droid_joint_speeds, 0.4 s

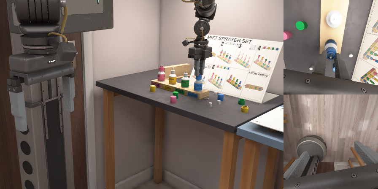R joints -48 125 24 114 -54 9 139, 431 -464 230, 0 0 -100, 0 -100 0, 110. L joints 88 4 113 108 70 -9 -44, 374 516 116, 1 0 -100, 40 92 0, 19. Torso joints 878. Base. Camera 880 -860 447, -49 82 -29, 86 51 1

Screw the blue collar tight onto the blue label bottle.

[-0.01, 0.01, 0.01, 0.00, 0.00, 0.00, 0.01, 0.00, -0.06, 0.00, 0.01, -0.07, 0.00, -0.02, -2.01, 1.00, 0.002, 0.000, 0.000, 0.000]
